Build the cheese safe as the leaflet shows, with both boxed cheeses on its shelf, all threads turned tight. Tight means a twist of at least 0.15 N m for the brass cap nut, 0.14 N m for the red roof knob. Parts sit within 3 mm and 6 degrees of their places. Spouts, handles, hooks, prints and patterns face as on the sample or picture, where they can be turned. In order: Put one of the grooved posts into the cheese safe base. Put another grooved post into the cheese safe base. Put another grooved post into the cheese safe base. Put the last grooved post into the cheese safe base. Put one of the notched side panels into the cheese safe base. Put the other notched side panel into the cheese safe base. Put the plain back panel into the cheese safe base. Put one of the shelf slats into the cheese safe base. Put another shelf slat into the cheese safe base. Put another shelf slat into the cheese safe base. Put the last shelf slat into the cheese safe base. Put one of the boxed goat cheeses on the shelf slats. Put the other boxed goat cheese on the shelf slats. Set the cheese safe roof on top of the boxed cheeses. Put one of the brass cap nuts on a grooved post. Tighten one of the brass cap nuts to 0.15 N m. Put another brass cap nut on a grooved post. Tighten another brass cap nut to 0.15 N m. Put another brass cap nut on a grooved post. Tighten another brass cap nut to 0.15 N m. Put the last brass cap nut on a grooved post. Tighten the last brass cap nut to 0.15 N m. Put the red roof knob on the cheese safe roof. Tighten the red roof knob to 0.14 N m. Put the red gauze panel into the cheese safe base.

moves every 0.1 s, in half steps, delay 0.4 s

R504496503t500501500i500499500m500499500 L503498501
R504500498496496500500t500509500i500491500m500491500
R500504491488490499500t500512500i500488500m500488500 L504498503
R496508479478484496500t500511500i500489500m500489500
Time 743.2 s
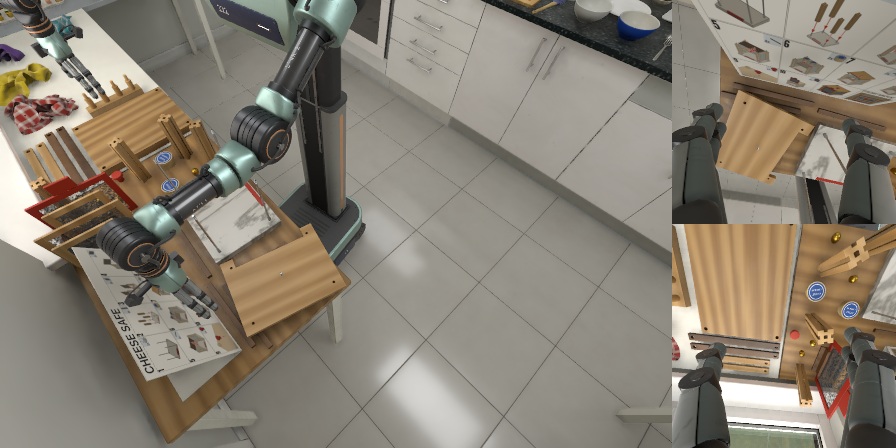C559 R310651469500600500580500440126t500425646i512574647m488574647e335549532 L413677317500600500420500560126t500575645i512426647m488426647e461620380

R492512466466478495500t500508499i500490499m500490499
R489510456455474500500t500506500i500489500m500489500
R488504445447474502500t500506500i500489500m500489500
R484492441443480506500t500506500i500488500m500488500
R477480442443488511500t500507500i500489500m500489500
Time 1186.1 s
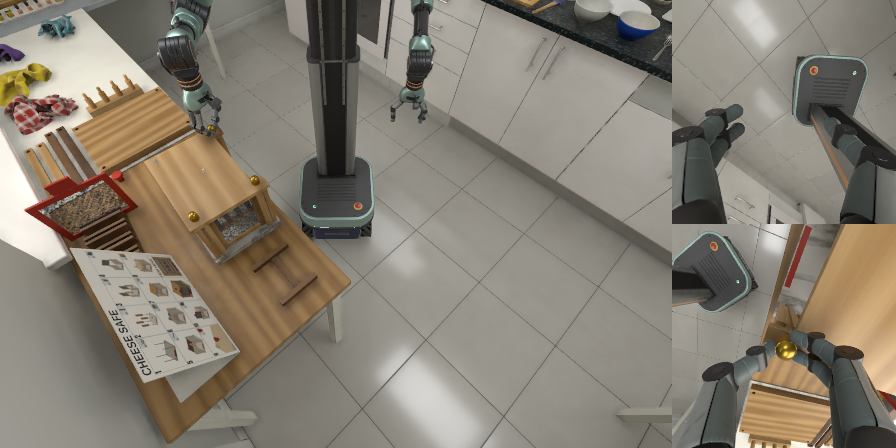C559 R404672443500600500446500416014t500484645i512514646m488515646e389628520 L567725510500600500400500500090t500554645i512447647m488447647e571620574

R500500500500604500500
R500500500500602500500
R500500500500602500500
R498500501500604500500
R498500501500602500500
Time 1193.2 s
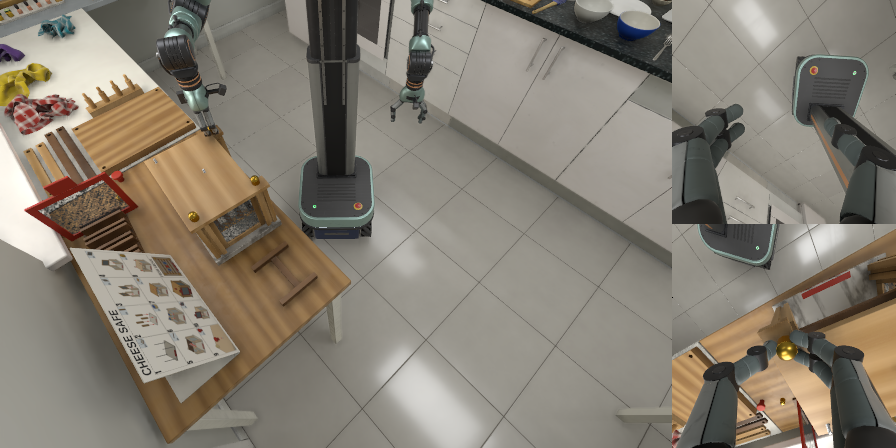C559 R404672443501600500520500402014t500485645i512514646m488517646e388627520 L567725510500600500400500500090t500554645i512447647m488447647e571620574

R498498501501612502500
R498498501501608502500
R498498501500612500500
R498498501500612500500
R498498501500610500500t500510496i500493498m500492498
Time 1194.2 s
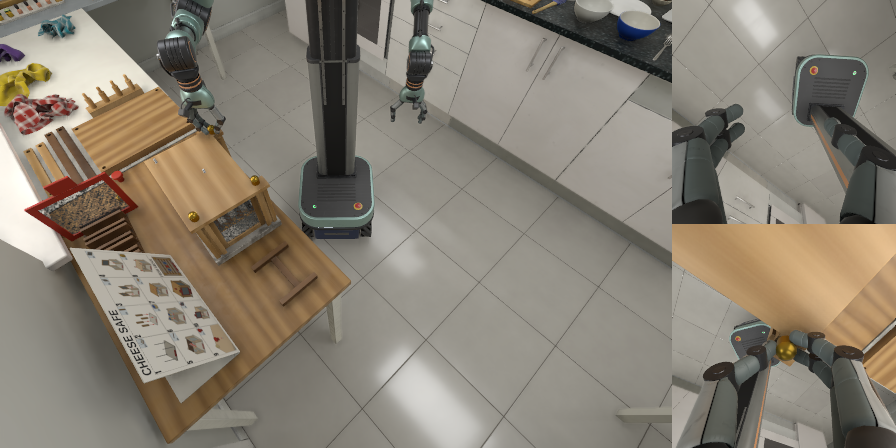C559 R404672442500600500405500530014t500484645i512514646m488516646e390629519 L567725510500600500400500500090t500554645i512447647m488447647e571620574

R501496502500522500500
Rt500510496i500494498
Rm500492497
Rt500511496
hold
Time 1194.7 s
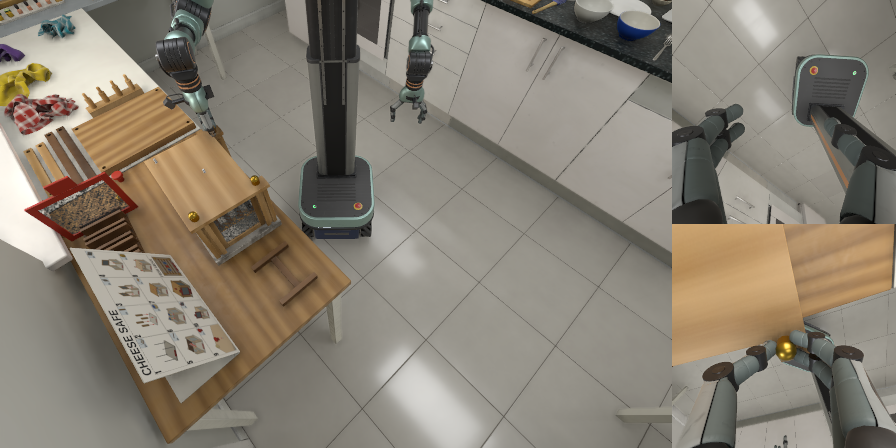C559 R403673442500600501456499590014t500484645i512514646m488516646e390629518 L567725510500600500400500500090t500554645i512447647m488447647e571620574

R502496504
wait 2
R502496504500492500500t500505498i500497499m500496499
R504494504500478500500t500499500i500499500m500499500
R504494504500444500500t500498500i500502500m500502500
R504496504500410500500t500498500i500503500m500503500
R504498504500392500500t500497500i500503500m500505500
R502498504500390500500t500494500i500506500m500506500
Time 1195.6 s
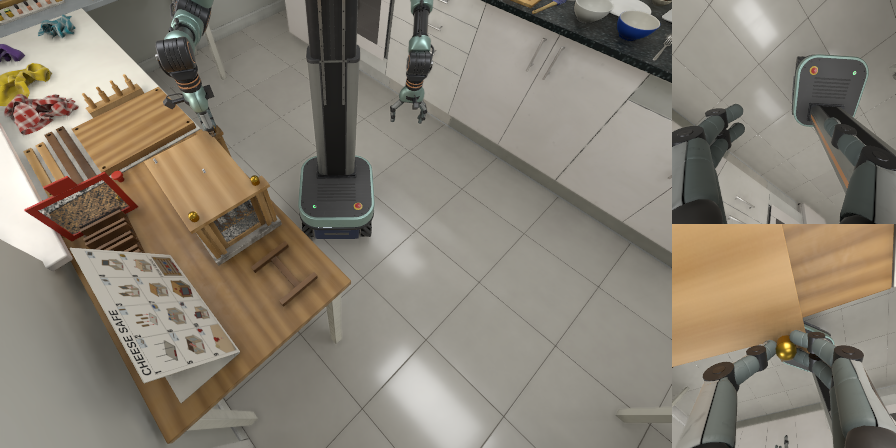C559 R404672442500600501454499589014t500484645i512514646m488516646e390629518 L567725510500600500400500500090t500554645i512447647m488447647e571620574

R501498502500390500500m500504500
R499500503500390500500i500504500
R500500504500390500500
R500498504500388500500
R499498503500390500500
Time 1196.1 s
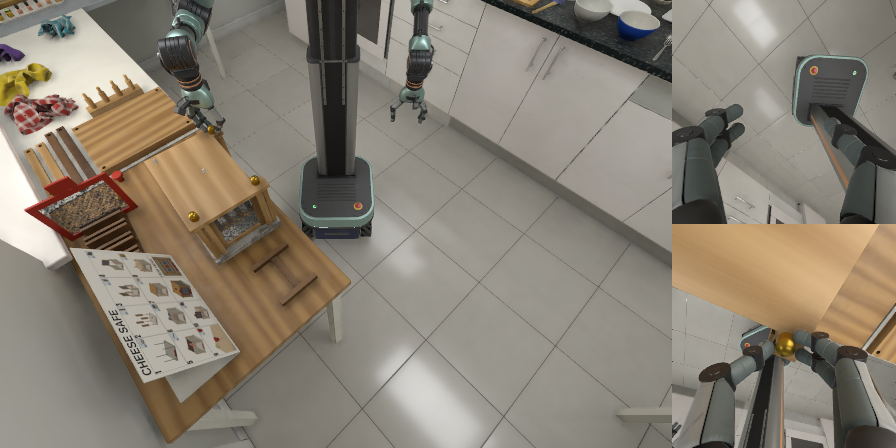C559 R404672443499600501405499530024t500479646i512519647m488521646e390629519 L567725510500600500400500500090t500554645i512447647m488447647e571620574

R499498503500390500500
R499498503500390500500
R498498501500390500500
R498498501500390500500
R498500501500392500500
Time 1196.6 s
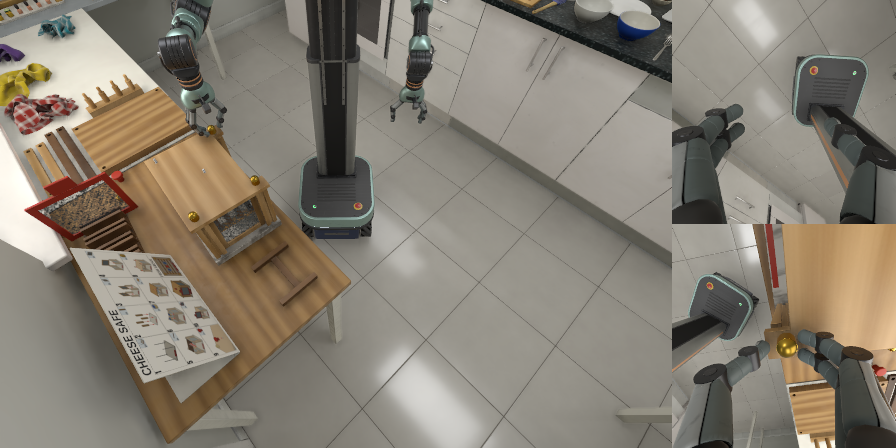C559 R404672443499600500426499433030t500476646i512523647m488523646e390628520 L567725510500600500400500500090t500554645i512447647m488447647e571620574

R498500501500390500500
R498498501500390500500
R497498499500392500500
R499498498500392500500
R499498498500390500500
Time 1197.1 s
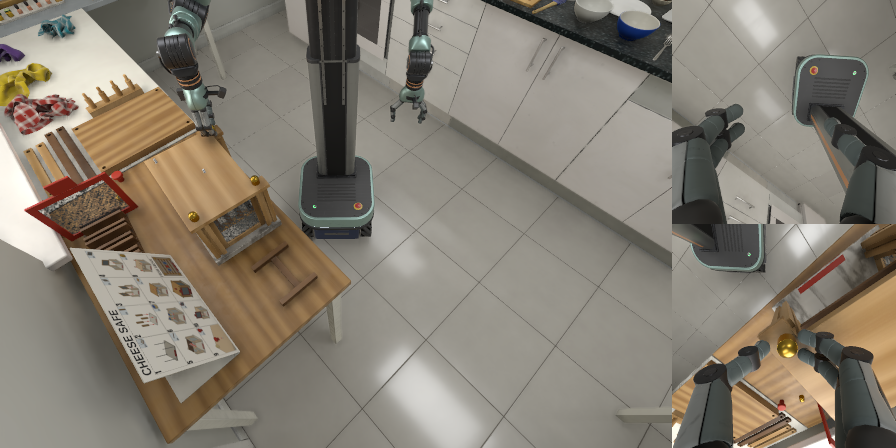C559 R403672443500600499519499402030t500476646i512523647m488523646e388627520 L567725510500600500400500500090t500554645i512447647m488447647e571620574

R500498500500390500500
R502498499500390500500
R501498497501392502500
R501500497501390502500
R504500498500388500500
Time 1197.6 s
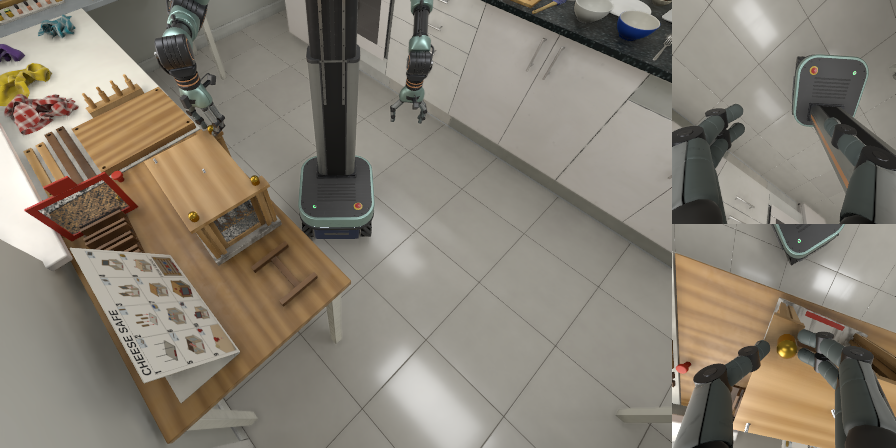C559 R403672443501600499594499466030t500476646i512523647m488523646e387627520 L567725510500600500400500500090t500554645i512447647m488447647e571620574

R504498498499392498500
R503498501500392500500
R503498501500392500500
R503498501500398500500
R503498501500434500500
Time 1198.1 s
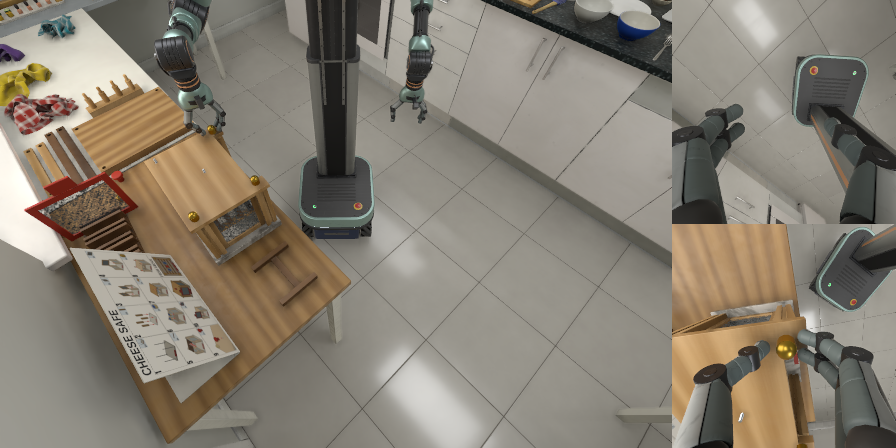C559 R403672442500600501577499564030t500476646i512523647m488523646e389628519 L567725510500600500400500500090t500554645i512447647m488447647e571620574

hold
R500498500498496501500
hold
R501498502
R501498502500502500500t500505500i500495500m500496500
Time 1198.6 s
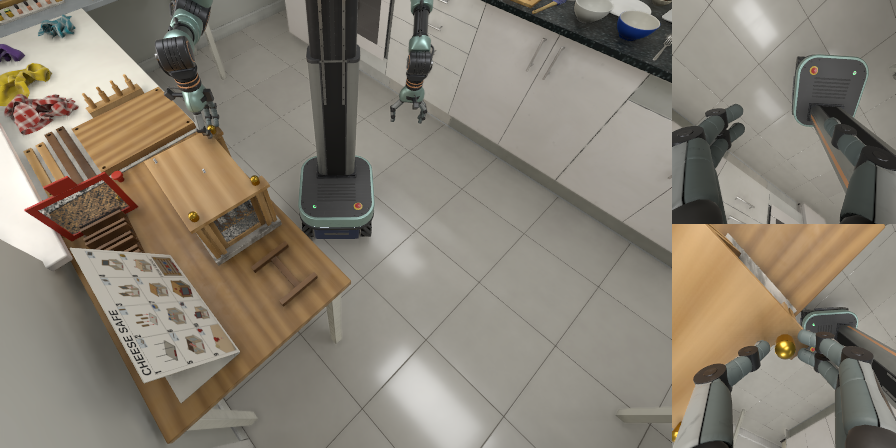C559 R403672442500600501499499600030t500476646i512523647m488523646e390628518 L567725510500600500400500500090t500554645i512447647m488447647e571620574

R501502502500504500500
R500504500500506500500t500505500i500495500m500496500
Rt500505500i500494500m500496500
Rt500504500m500496500
Rt500501500i500499500m500499500
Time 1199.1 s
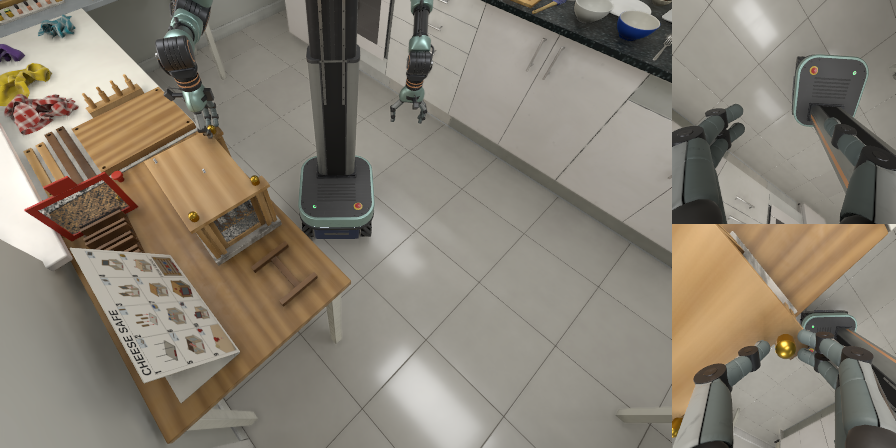C559 R403672442500600500498500600029t500477646i512522647m488522646e390628518 L567725510500600500400500500090t500554645i512447647m488447647e571620574

R501498502500508500500t500508497i500494498m500495499
R501498502500546500500t500514494i500489496m500490497
R498498501500586500500t500514494i500489496m500490496
R498498501500606500500
R499498503500612500500t500511496i500491497m500491497
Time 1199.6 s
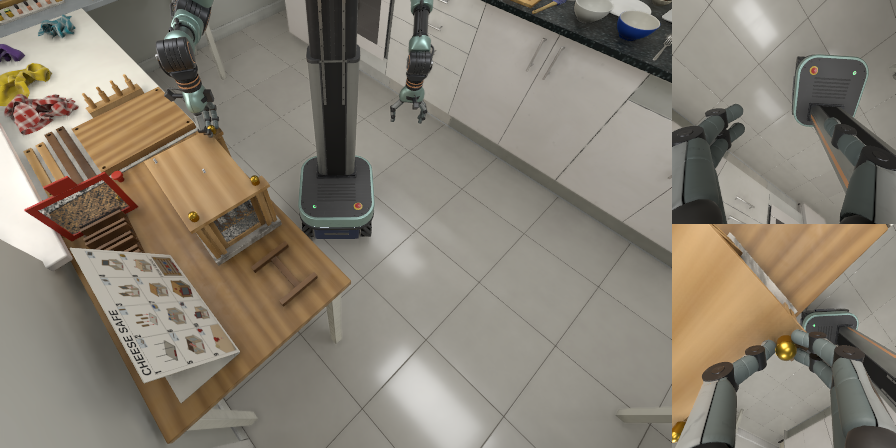C559 R403673442500600500500500600017t500483646i512516647m488517647e390629518 L567725510500600500400500500090t500554645i512447647m488447647e571620574

R499498503500610500500m500492497
R499498503500612500500t500510496
R499498503500610500500i500492497
R499498503500608500500m500492498
R499498503500610500500t500509497
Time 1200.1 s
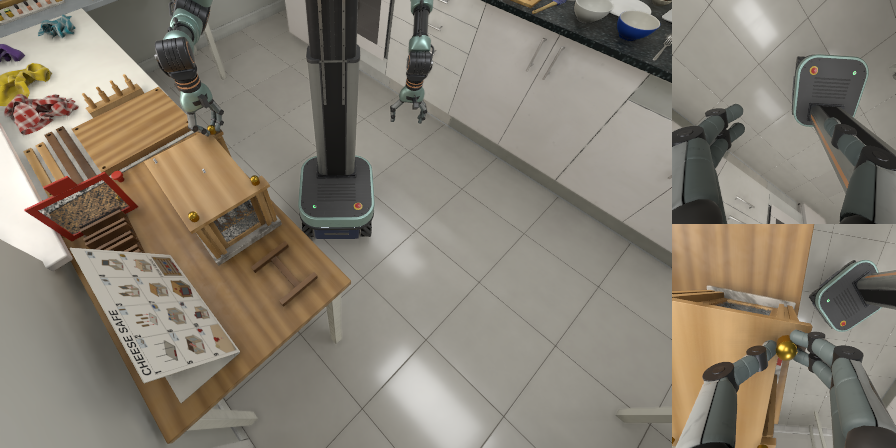C559 R403673442500600501561499580014t500485645i512515647m488516646e389628519 L567725510500600500400500500090t500554645i512447647m488447647e571620574

R500498504500612500500
R500498504500610500500i500492497m500492497
R501498502500612500500t500508497i500493497m500493497
R501498502501612502500t500507498i500494498m500493498
R501498502501610502500m500494498
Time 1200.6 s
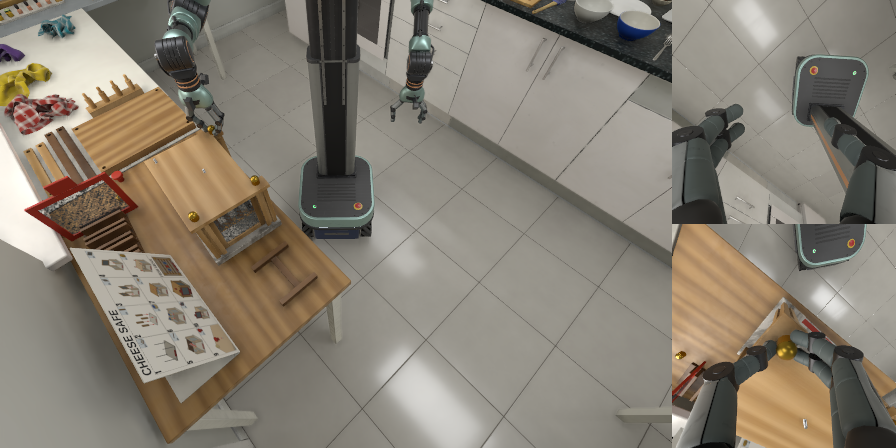C559 R403673443501600500597499477014t500485645i512515647m488517646e388627520 L567725510500600500400500500090t500554645i512447647m488447647e571620574

R501498502500610500500t500506497
R501498502500610500500t500506497i500494498m500495498
R501498502500612500500i500495498
R501498502500612500500i500494498
R501498502500612500500t500508497i500493498m500493498
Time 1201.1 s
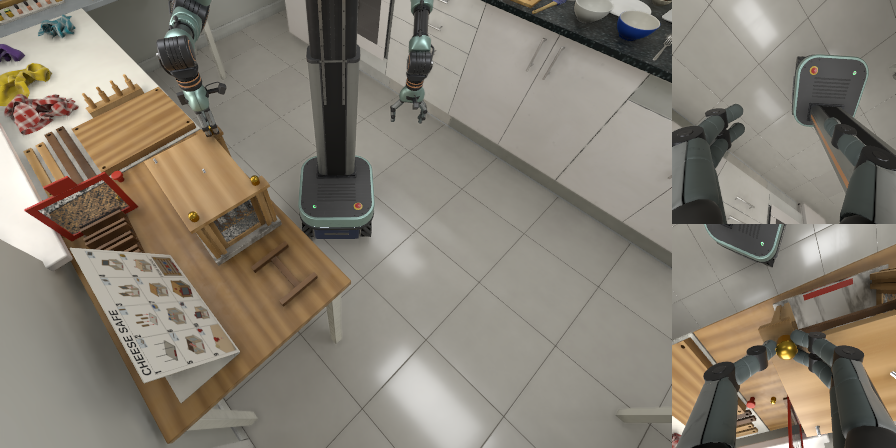C559 R403673443500600500530500405015t500484646i512515647m488517646e389628520 L567725510500600500400500500090t500554645i512447647m488447647e571620574

R501498502500612500500t500510496i500492497
R501498502500612500500
R500498500500612500500
R500498500500610500500t500509497
R500498500500610500500
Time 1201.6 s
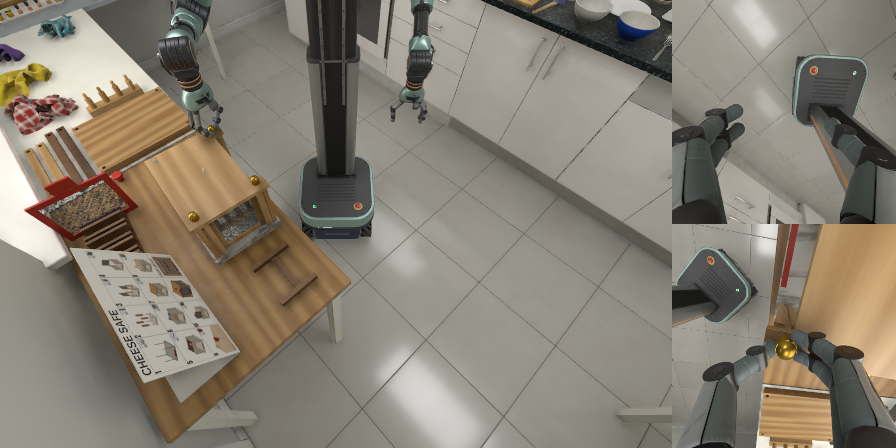C559 R404673443500600500433500426015t500484645i512515647m488516646e389628520 L567725510500600500400500500090t500554645i512447647m488447647e571620574

R500498500500612500500
R500496500500610500500
R498496501500610500500t500509497i500494498m500494498
R498498501500604500500
R501498502500562500500t500508497
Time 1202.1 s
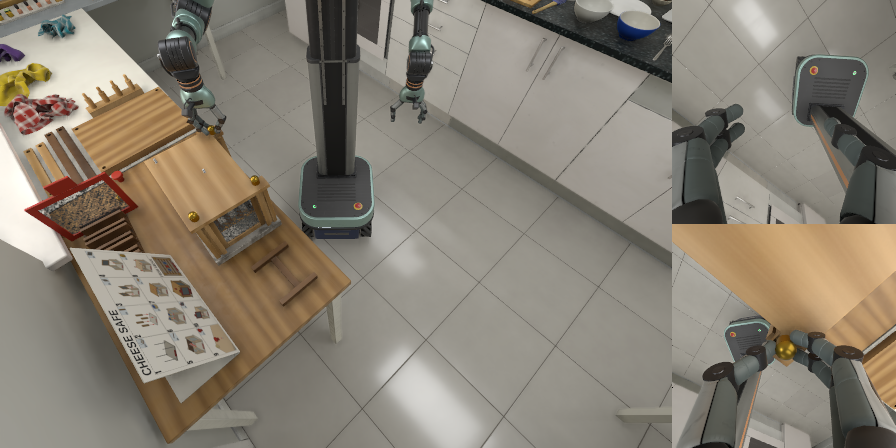C559 R404673442500600500402500521014t500484645i512515646m488516646e390629519 L567725510500600500400500500090t500554645i512447647m488447647e571620574

R501496502500524500500t500507498i500496499m500496499
Rt500505498i500497499m500497499
hold
R501498502500498500500t500504499i500497499m500497499
R501498502500492500500t500501500i500499500m500499500
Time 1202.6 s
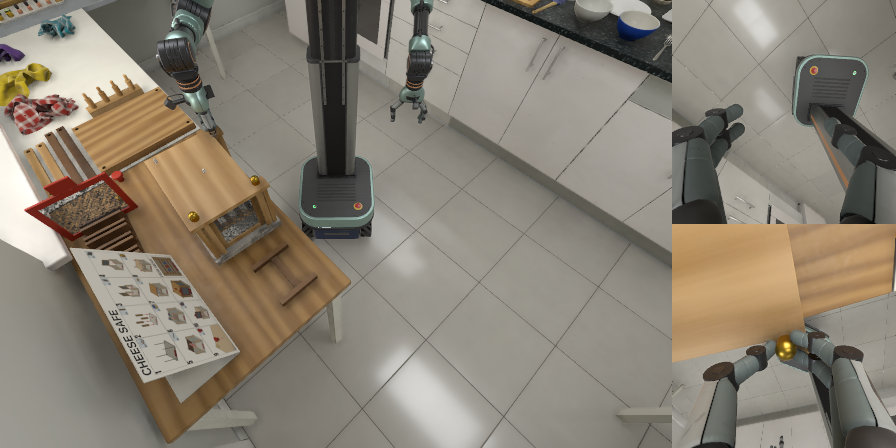C559 R404673442500600500455500589014t500484646i512515646m488516646e390629519 L567725510500600500400500500090t500554645i512447647m488447647e571620574

R501496502500478500500t500499500i500501500m500501500
R501496502500444500500t500498500i500502500m500502500
R504498503500410500500t500497500i500503500m500504500
R504498503500394500500t500496500i500504500m500505500
R502498504500390500500t500494500i500506500m500505500
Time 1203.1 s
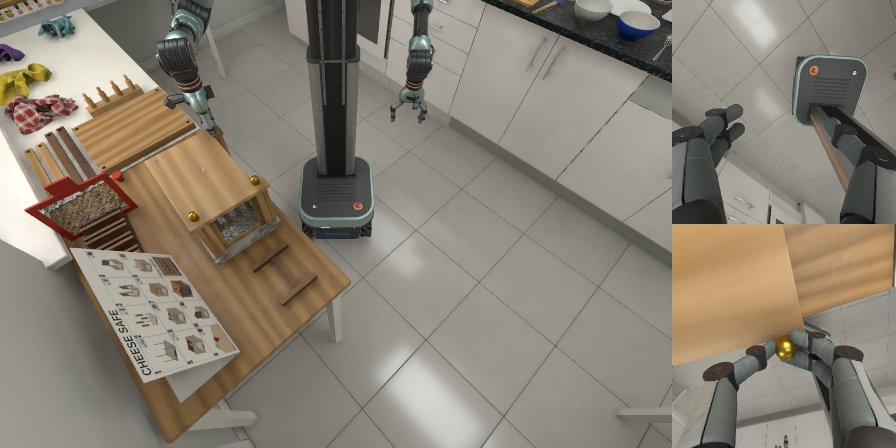C559 R404673442500600500454500589016t500483646i512515647m488516647e390629518 L567725510500600500400500500090t500554645i512447647m488447647e571620574

R500498504500390500500
R500500504500392500500
R502500504500390500500t500499499
R502498504500390500500
R499498503500392500500
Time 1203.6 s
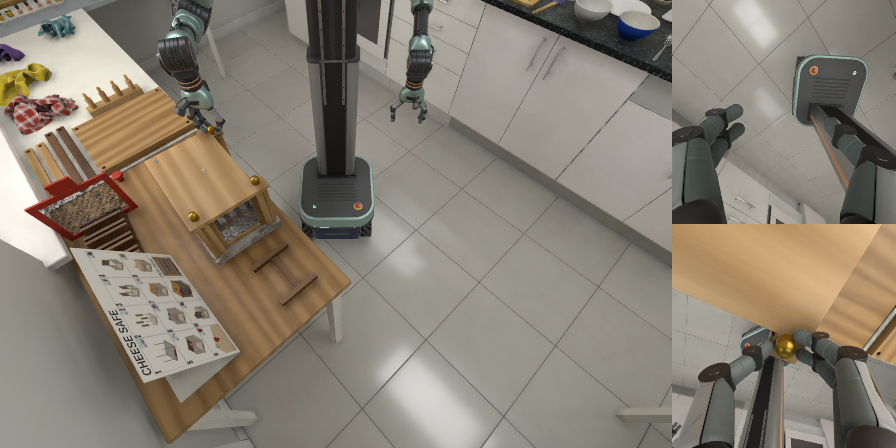C559 R404672442500600500404500529026t500478646i512520647m488521647e390629519 L567725510500600500400500500090t500554645i512447647m488447647e571620574

R497498504500390500500
R497500504500388500500
R499500503500390500500
R498498501500392500500
R498498501500390500500
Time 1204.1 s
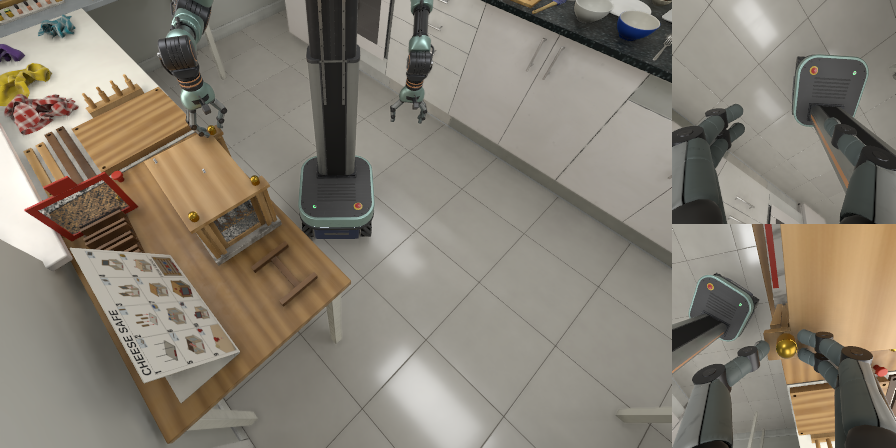C559 R404672443499600500425500434031t500475645i512523647m488523647e390628520 L567725510500600500400500500090t500554645i512447647m488447647e571620574

R498498501500390500500
R499498498500390500500
R499498498500392500500
R500498500500392500500
R500498500500390500500
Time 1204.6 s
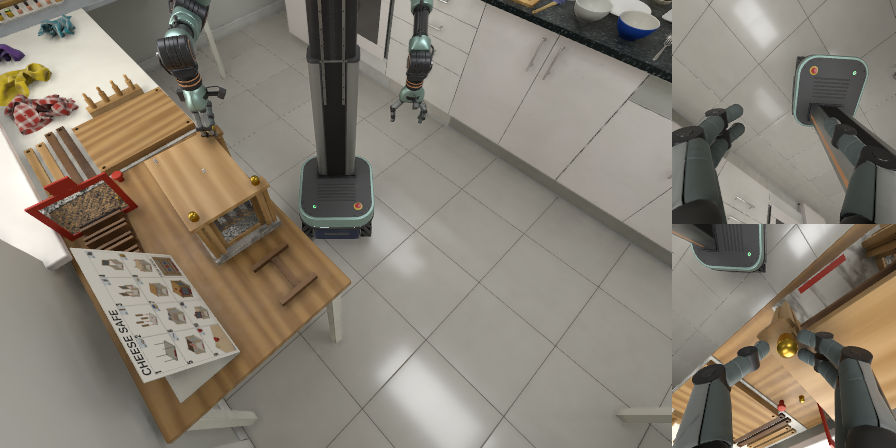C559 R403672443500600500519500402031t500475645i512523647m488523647e388627520 L567725510500600500400500500090t500554645i512447647m488447647e571620574

R499500498500390500500
R499500498500390500500
R502498499500388500500
R502498499500392500500
R504498498500390500500
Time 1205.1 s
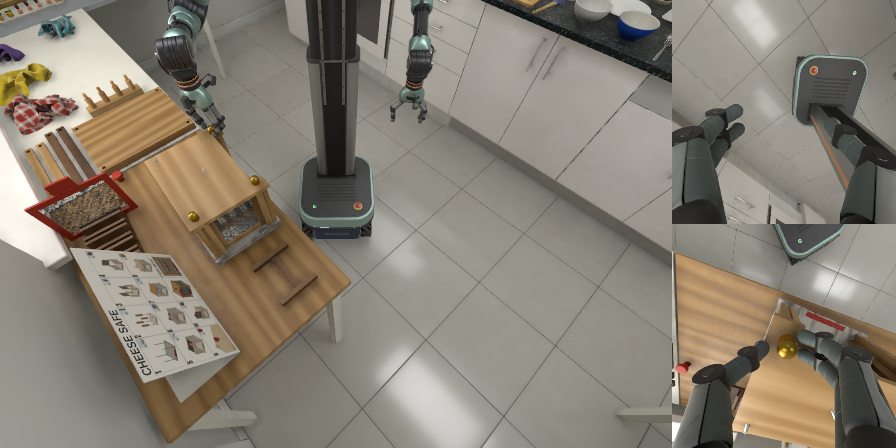C559 R403672443500600500594499466031t500475645i512523647m488523647e388627520 L567725510500600500400500500090t500554645i512447647m488447647e571620574

R504498498500390500500
R504498498500390500500
R502498499500392500500
R503498501498398501500
R501498502498434501500
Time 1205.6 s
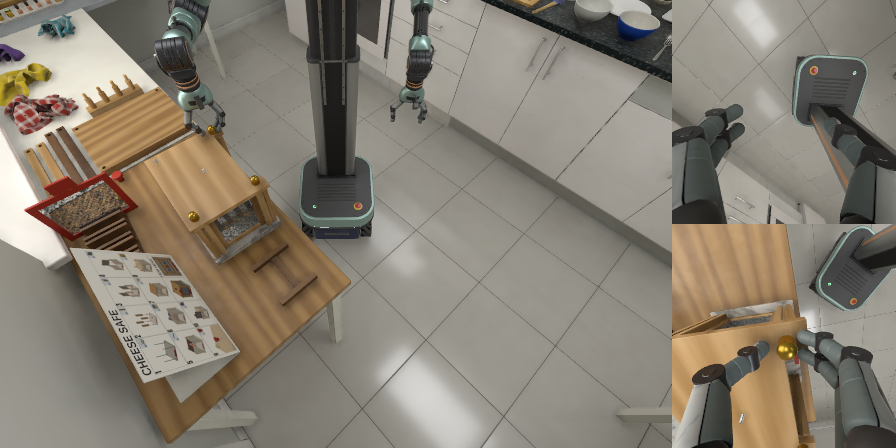C559 R403673442501600500577499564031t500475645i512523647m488523647e388628519 L567725510500600500400500500090t500554645i512447647m488447647e571620574

R501498502500476500500
hold
hold
hold
hold
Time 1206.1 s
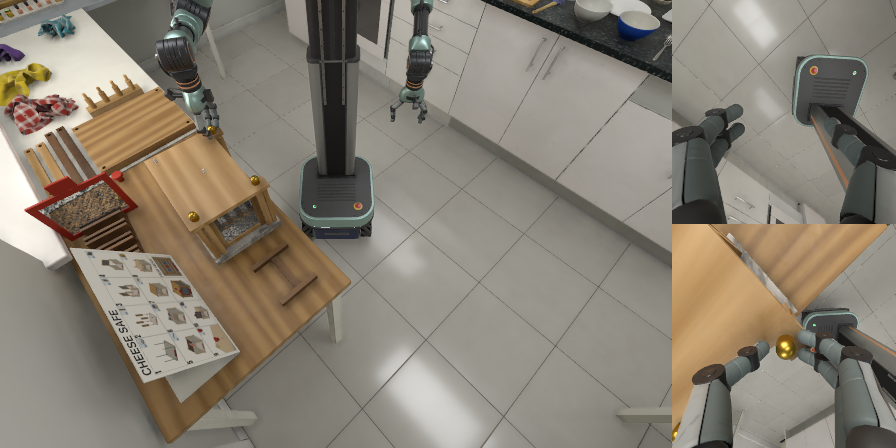C559 R403672442500600500499500600031t500475645i512523647m488523647e390628518 L567725510500600500400500500090t500554645i512447647m488447647e571620574

R501500502
R500502500
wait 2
R501498502
hold
R501498502500502500500t500504500i500494500m500495500
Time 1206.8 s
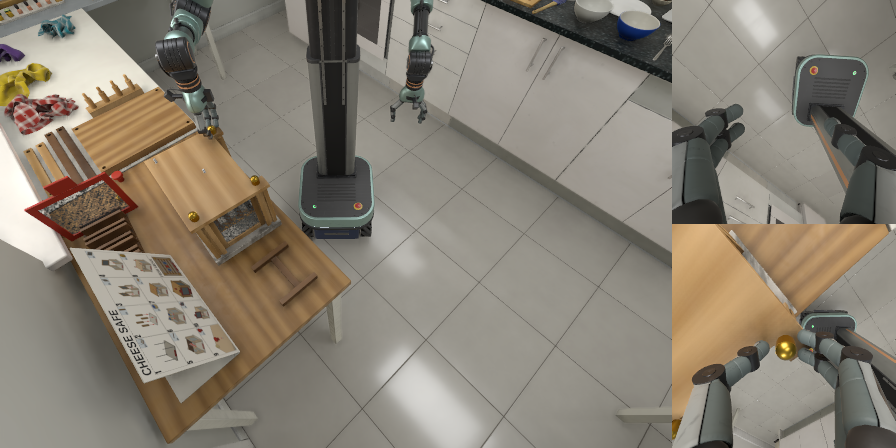C559 R403673442500600501497499600031t500475645i512523647m488523647e390629518 L567725510500600500400500500090t500554645i512447647m488447647e571620574

R501498502500504500500
R501498502500504500500t500504500i500494500m500495500
Rt500504501i500495500m500495500
Rt500504500m500496500
Rt500505500
R500498500500526500500t500504498i500496498m500497498
R500498500500570500500t500507497i500493497m500493497
